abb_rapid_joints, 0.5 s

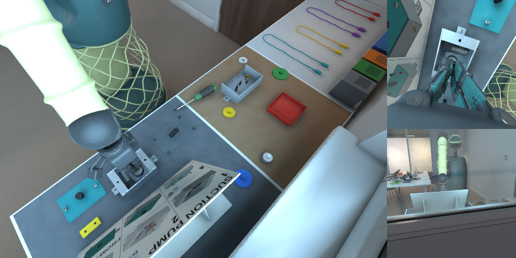R joints 141 9 -16 105 6 -35 77, 704 -427 91, 0 0 -100, -99 17 0, 8. Torso joints 532. Camera 960 -454 645, -28 37 -89, 80 60 -1
MoveAbsJ [141.0,8.9,-16.1,105.3,6.1,-34.8,76.8], vmax, fine, tool0;
g_MoveTo 7.7;
Set_torso [531.7];

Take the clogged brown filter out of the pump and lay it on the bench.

MoveAbsJ [143.1,5.0,-13.1,104.1,5.9,-38.9,76.1], vmax, fine, tool0;
g_MoveTo 0.0;
